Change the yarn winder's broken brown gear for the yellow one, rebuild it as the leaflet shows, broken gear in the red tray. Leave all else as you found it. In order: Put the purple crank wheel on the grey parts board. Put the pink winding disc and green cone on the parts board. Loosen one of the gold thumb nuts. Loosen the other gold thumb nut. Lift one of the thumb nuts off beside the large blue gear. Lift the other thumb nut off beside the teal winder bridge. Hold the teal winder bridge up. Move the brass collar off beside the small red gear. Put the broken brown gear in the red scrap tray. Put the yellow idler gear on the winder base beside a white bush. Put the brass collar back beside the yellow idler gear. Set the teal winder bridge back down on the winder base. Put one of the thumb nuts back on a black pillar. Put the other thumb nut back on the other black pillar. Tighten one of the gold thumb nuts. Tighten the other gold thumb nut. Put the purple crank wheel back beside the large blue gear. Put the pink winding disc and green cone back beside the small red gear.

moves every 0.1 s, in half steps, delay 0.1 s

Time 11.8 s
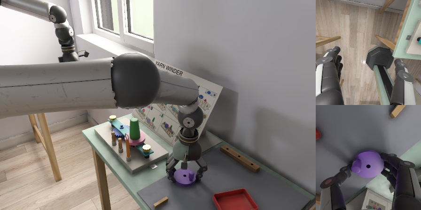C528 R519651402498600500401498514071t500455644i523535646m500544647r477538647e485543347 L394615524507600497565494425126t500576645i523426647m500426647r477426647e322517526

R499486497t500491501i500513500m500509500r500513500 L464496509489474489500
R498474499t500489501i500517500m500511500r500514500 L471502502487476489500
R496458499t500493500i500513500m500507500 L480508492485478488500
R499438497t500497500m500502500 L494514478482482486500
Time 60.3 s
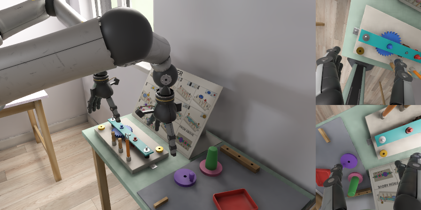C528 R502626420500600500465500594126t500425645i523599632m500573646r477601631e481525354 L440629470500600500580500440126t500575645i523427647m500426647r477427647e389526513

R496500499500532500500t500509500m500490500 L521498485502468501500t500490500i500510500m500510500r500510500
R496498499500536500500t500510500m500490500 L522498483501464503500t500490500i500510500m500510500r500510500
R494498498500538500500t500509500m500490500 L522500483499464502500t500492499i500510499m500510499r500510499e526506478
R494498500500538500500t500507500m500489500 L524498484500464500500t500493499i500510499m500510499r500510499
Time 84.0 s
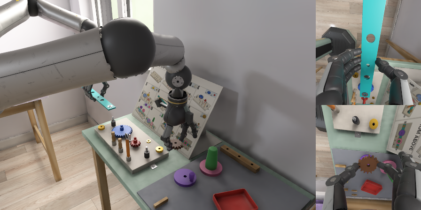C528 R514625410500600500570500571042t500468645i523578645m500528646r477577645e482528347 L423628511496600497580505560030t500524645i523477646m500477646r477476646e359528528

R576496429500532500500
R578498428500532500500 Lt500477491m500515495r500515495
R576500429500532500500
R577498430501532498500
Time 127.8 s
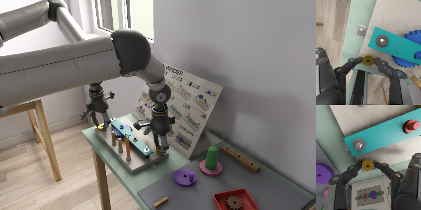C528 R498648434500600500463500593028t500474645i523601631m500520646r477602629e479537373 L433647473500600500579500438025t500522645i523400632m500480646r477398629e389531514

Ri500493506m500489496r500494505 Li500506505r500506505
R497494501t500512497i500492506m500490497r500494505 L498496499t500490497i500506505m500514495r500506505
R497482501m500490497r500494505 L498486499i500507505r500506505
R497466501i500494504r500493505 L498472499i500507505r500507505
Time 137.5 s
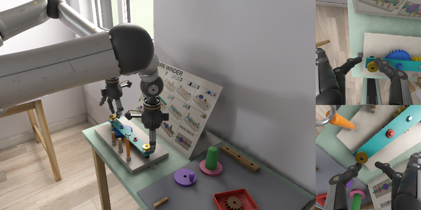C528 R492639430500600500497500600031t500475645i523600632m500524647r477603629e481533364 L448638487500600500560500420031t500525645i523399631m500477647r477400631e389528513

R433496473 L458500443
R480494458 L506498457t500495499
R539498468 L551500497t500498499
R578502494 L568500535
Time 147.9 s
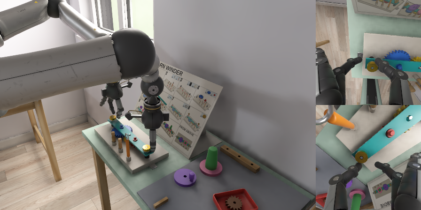C528 R491639430500600500497500600030t500475645i523600632m500523646r477603629e482535364 L448638487500600500560500420030t500525645i523399630m500477646r477400631e390527513

hold
hold
hold
R498498499
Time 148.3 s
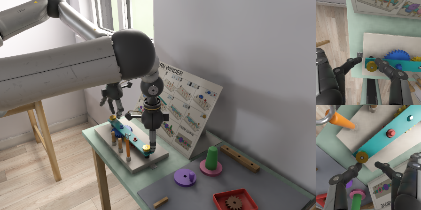C528 R492639430500600500497500600030t500475645i523600632m500523647r477603629e482535364 L448639486500600500560500420031t500525645i523399630m500477646r477400631e390527512

hold
hold
R456500498e499496504 L465498473
R419500492e499498502 L438500450
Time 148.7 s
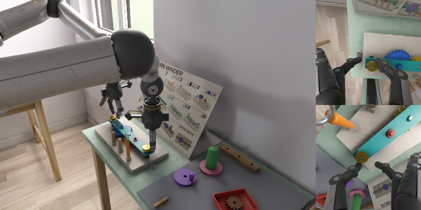C528 R492639430500600500497500600030t500475645i523600632m500523647r477603629e482535364 L448638486500600500560500420031t500525645i523399630m500476646r477400631e390527512

R432496475e504498480 L456500444
R476494458t500506499 L497498458t500496500
R539498468t500502500 L523500496t500498500
R578502494 L528502528t500499500
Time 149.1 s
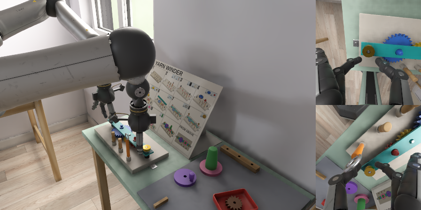C528 R481639424501600500497500600031t500474645i523600632m500523647r477603629e482534358 L441638476500600501560500420032t500526645i523399630m500476646r477400631e390526512

R562502523 L517502528
R514500540m500493498 L504500512
R454496529m500498499 L496498500
R419496502e497498512 L494496498
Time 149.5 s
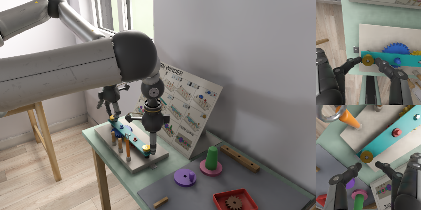C528 R492640428499600500497500600031t500475645i523600632m500524647r477603629e482535362 L446639481500600500560500420031t500525645i523399630m500476646r477400631e390527512

R437496479e502492484
R484498464t500505498
R540500471t500502499
R576500494
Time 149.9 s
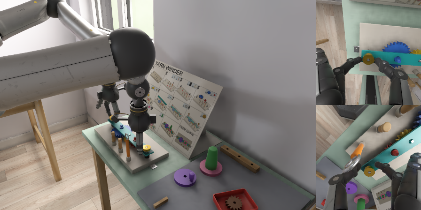C528 R481639425500600500497500600031t500474645i523600632m500523646r477603629e482534359 L445639481500600500560500420031t500525645i523399630m500476646r477400631e390527512

R559500519
R514500536m500495499
R476498516m500499500
R459498488
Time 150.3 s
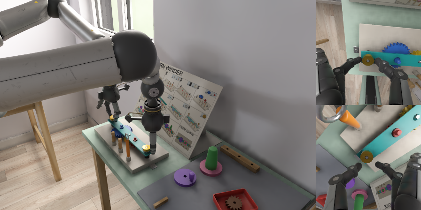C528 R492640428499600500497500600031t500475645i523600632m500524646r477603629e482535362 L445639481500600500560500420031t500525645i523399630m500476646r477400631e390527512

R470498484
hold
R498500499
hold
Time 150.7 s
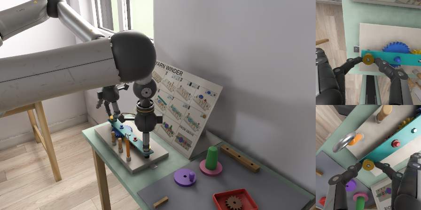C528 R486639426500600500497500600031t500475645i523600632m500524647r477603629e482535360 L445639480500600500560500420031t500525645i523399630m500476646r477400631e390527512

Rt500501500i500503497m500498500 Lt500498500i500499499m500501500r500498498
Rt500504500m500495500 Lt500495500m500504500
hold
Rt500504500m500495500 Lt500495500m500504500
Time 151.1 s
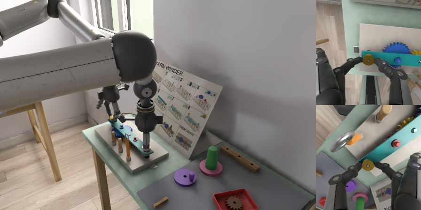C528 R486640427500600500497500600028t500476645i523599632m500522647r477603629e482535360 L445639481500600500560500420028t500523645i523399631m500477646r477400632e390527512

Rt500503499i500503497m500494498r500499501 Lt500499500m500499500
Rt500511496i500501499m500482493r500496503 Lt500492497i500499499m500511496r500498498
Rt500518492i500498502m500472486r500494505 Lt500485494i500502502m500523491r500501501
Rt500520492i500495504m500470485r500494505 Lt500479491i500505504m500531486r500504504
R499498497500502500500t500520492i500494504m500470486r500494505 L498498499500502500500i500507506r500506505
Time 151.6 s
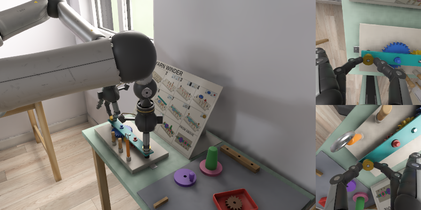C528 R486640427500600500497500600023t500478644i523597634m500519646r477599632e482535360 L445639481500600500560500420022t500521645i523400632m500480646r477401633e390527512

R499496497500516500500i500495504r500494505 L498498499500514500500t500479491i500507505r500507505
R498496499500530500500i500495503r500493505e500504506 L498498499500530500500i500507505r500506504
R498498499500534500500i500494504r500494504 L498498499500536500500i500506504r500505503
R498496499500536500500 L498498499500536500500i500506504r500505503
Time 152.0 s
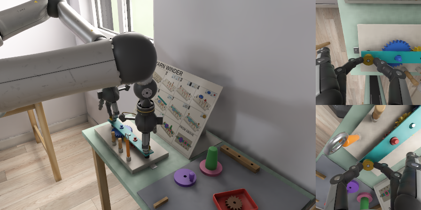C528 R486640427500600500509500600021t500479644i523591639m500518646r477592638e482536360 L445639481500600500550500414021t500520645i523408638m500481646r477409638e390526512

R498496499500538500500i500496503r500496502 L498498499500538500500r500506503e503504499
R498498499500536500500r500496502 L498498499500538500500i500503502r500506503e501512503
R498498499500536500500i500499500r500496502 L498498499500536500500r500505503
R498498499500534500500i500503498r500495503 L498498499500534500500r500506503
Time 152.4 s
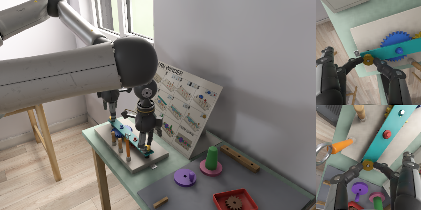C528 R486640427500600500535500594021t500479644i523586642m500518646r477586641e483538359 L445639481500600500525500403021t500520645i523414642m500481646r477416642e390526512

R498498499498522499500 L498498499500522500500
hold
R498498499500502500500
hold
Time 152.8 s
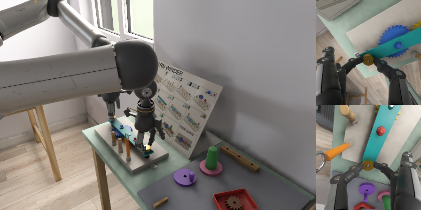C528 R486640427500600499550501587021t500479644i523586642m500518646r477582644e483539360 L445639481500600500509500400022t500520645i523415642m500481646r477421645e391526511

Rt500515494i500502499m500477490 Lt500484494m500523491r500501500
R498496499t500505499i500501500m500492498 L496496499t500494499m500508498
Rt500499500i500499500m500500501 Lt500501500m500500501r500499500
R498494499i500499501m500501500 L498496499m500500499r500499500
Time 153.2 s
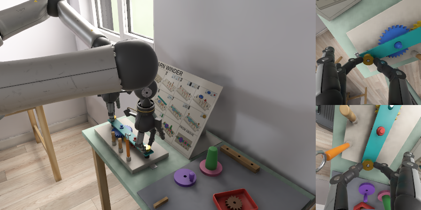C528 R486640427500600500549500587023t500478645i523587641m500519646r477581644e483539359 L445639481500600500510500400023t500521645i523415642m500480646r477422645e391526511

R496494499500502500500t500500499 L498494499t500501499m500500499
R498492499t500500499m500500499 L498492499m500500499
R498490499t500497500i500504498m500502499r500502499 L498490499t500502500m500498500
R498488499t500492500i500507495m500508499r500508495 L498488499t500507500i500494496m500493500r500492496
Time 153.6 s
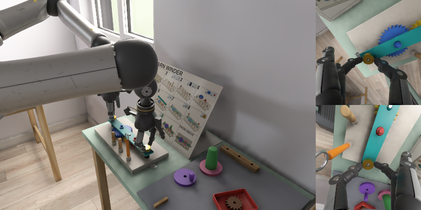C528 R486639427500600500550500586026t500477644i523584643m500521647r477581644e483538359 L445638481500600500509500400027t500523645i523415642m500479646r477421645e390525511

R499484497t500489500i500508494m500511500r500514491e497484501 L498484499t500510500i500491494m500490500r500486492
R499470497t500491501i500512491m500510501r500515490 L498468499t500512500i500488491m500488500r500483489
R501456496i500511492r500512491e493464502 L492454503t500513500i500489491m500488500r500485489
R518450492i500509493r500508493e491454494 L472448521t500513500i500493494m500488500r500489492
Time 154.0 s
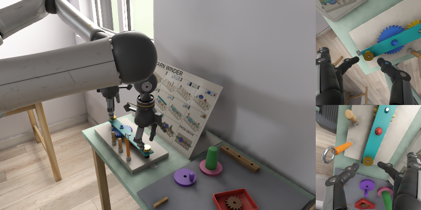C528 R486633427500600500550500586046t500467645i523595636m500531646r477596635e483535358 L445632481500600500509500400047t500533645i523405636m500468646r477407637e389523511

R533446487i500505495r500505495e492462493 L453444544t500513500i500494495m500488500
R534460485r500504497e497482492 L438448557t500513500m500488500r500497497
R529478488i500503497e497492497 L434454564t500513500m500488500r500499499e415498546
R517490494i500502498 L434458562t500513500m500488500r500499499e414510543
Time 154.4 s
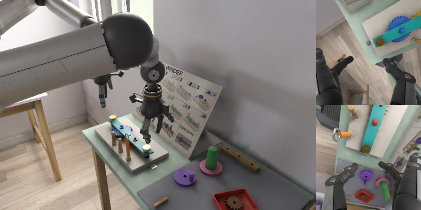C528 R493624424500600500550500586049t500466645i523598633m500532647r477603629e481527356 L434621491500600501509501400076t500547645i523398629m500454646r477399630e376516517

R505496498 L442464554t500512500m500488500e426502529
L456470541t500512500m500488500
Ri500502498 L471480525t500513500m500488500
L486490509t500512500m500489500
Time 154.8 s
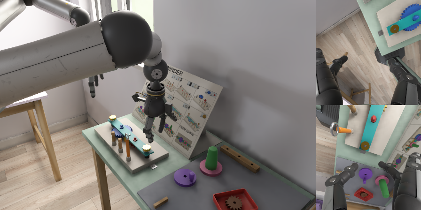C528 R495623424500600500550500586049t500466645i523597634m500532647r477603629e481526355 L423614502500600500509500400104t500561645i523397629m500439647r477398629e358516524

L496496500t500512500m500489500
Ri500503497 Lt500509500
hold
L498498499
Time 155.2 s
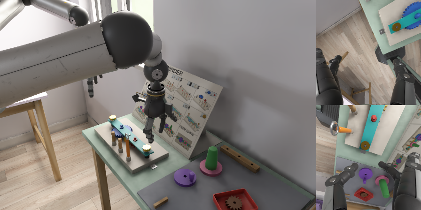C528 R495624424500600500550500586049t500466645i523596635m500532647r477603629e481526355 L422613503500600500509500400126t500575645i523397629m500426646r477398629e356516525

hold
Ri500505496
R497496497
Ri500504497
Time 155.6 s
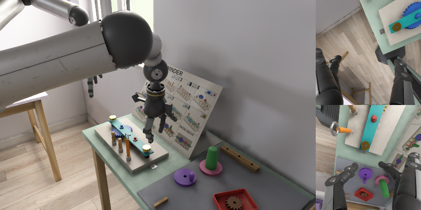C528 R495624424500600500550500586049t500466645i523597634m500532647r477603629e481526355 L422613503500600500509500400126t500576645i523397629m500426647r477398629e356516525

Ri500504496
Ri500504497
hold
Rt500497500i500501499m500503500r500499501
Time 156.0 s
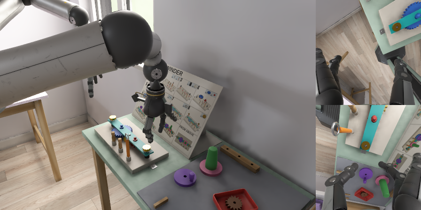C528 R495623423500600500550500586049t500466645i523601630m500532647r477603629e481526355 L422613503500600500509500400126t500576645i523397629m500426647r477398629e356516525

Rt500488503i500493505m500512502r500492506
Rt500477503i500483512m500522502r500483512
Rt500468501i500476515m500534500r500477514
Rt500471498i500479512m500530498r500479511
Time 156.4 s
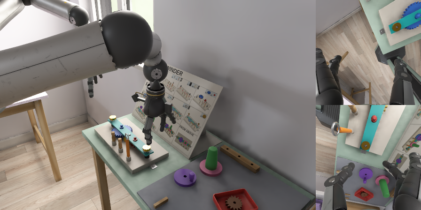C528 R495623423500600500550500586079t500452648i523592637m500548649r477591638e481526355 L422613503500600500509500400126t500576645i523397629m500426647r477398629e356516525

hold
Rt500487497
Rt500493498m500503499
hold
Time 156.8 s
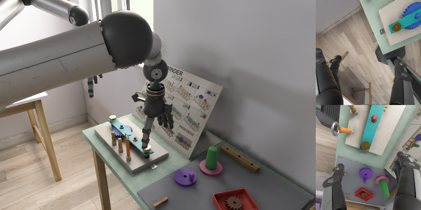C528 R495623423500600500550500586126t500427646i523575647m500573647r477574646e481526355 L422613503500600500509500400126t500576645i523397629m500426647r477398629e356516525

R500500496500496500500t500507499i500496500m500497500r500496500
R503502493500490500500t500511500i500492500m500493500r500492500
R508502490500482500500t500511500i500490500m500490500r500490500
R511504489500474500500t500509500i500490500m500490500r500490500
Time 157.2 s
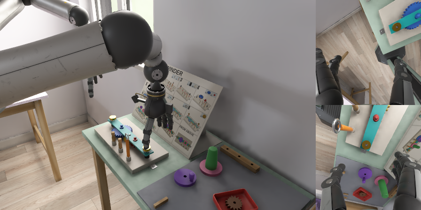C528 R495624423500600500546501589116t500434646i523568647m500568647r477568647e481526355 L422613503500600500509500400126t500576645i523397629m500426647r477398629e356516525

R512506485503468499500t500507500i500490500m500490500r500490500
R515506484503464499500t500506500i500490500m500490500r500490500
R515504484500464500500t500505499i500496499m500496499r500495500
R513506484500464500500t500504499i500496500m500496500r500496500
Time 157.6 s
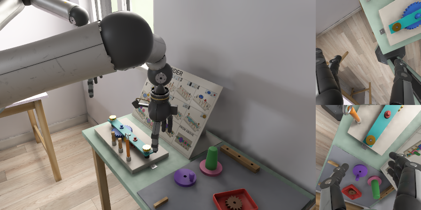C528 R498625420500600500522500598096t500442646i523556647m500556647r477556647e481526353 L422613503500600500509500400126t500576645i523397629m500426647r477398629e356516525

R514506486500464500500t500497500i500499500m500499500e498494499
R515506484500464500500t500505501i500494500m500494500r500493500e497492501
R515504484502464501500t500499500i500499500m500499500r500499500
R513506484502464501500t500502499
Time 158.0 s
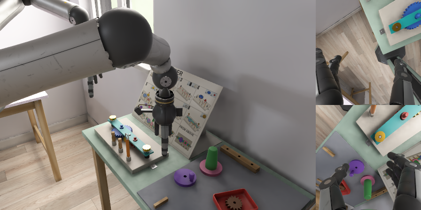C528 R502627417499600500494500600090t500444646i523552647m500552647r477551647e481525352 L422613503500600500509500400126t500576645i523397629m500426647r477398629e356516525

R515506484501464498500t500501499i500501500
R515506484501464498500e504512495
R515504484500466500500e505516493
R513506484500466500500
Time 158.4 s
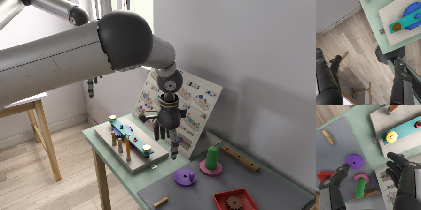C528 R505628414499600500467499594090t500445645i523553647m500553647r477552647e481525350 L422613503500600500509500400126t500576645i523397629m500426647r477398629e356516525

R513506484500464500500
R514504486502464501500
R514504486502466501500e504512495
R515506484500464500500e504514495
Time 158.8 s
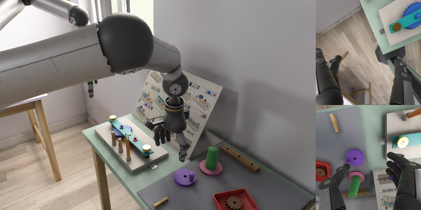C528 R509630411498600501443498582089t500445645i523553647m500553647r477552647e482526348 L422613503500600500509500400126t500576645i523397629m500426647r477398629e356516525

R515508484501464498500
R513506484501464498500
R513504484500464500500e503514497
R514504486500466500500e505520498
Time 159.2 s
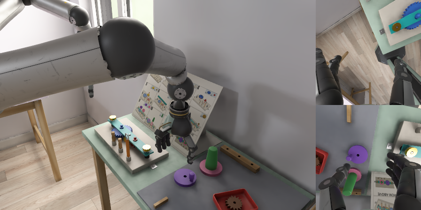C528 R512631407499600500422499563089t500445645i523553647m500553647r477552647e482528347 L422613503500600500509500400126t500576645i523397629m500426647r477398629e356516525

R515508484500466500500e502508501
R515506484500466500500e501504503
R514506486500464500500e503514499
R512506485502464501500e503516497
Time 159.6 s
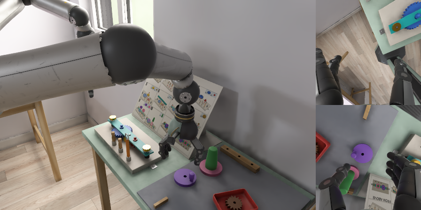C528 R516633404498600500408498540089t500445645i523553647m500553647r477552647e483530346 L422613503500600500509500400126t500576645i523397629m500426647r477398629e356516525

R512506485500466500500
R511506489501468498500
R506514491501478498500e504518501
R502524494e506532500
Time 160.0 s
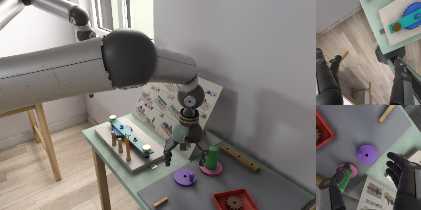C528 R519635402498600500401498516089t500445645i523553647m500553647r477552647e483532345 L422613503500600500509500400126t500576645i523397629m500426647r477398629e356516525

R502524494500498500500
R499512497
R498502499
hold
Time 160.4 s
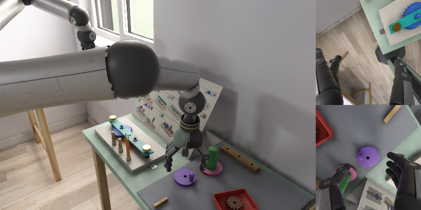C528 R519639401498600500401498514089t500445645i523553647m500553647r477553647e484536344 L422613503500600500509500400126t500576645i523397629m500426647r477398629e356516525

hold
R498514499
R498530499
R498542499
R497544501
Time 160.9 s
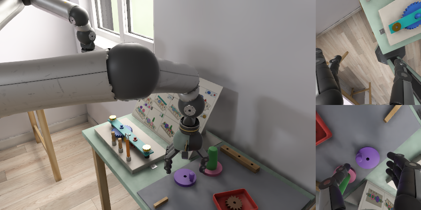C528 R519643401498600500401498514089t500445645i523553647m500553647r477553647e484538345 L422613503500600500509500400126t500576645i523397629m500426647r477398629e356516525

R498538499
R498526499
R498514499
hold
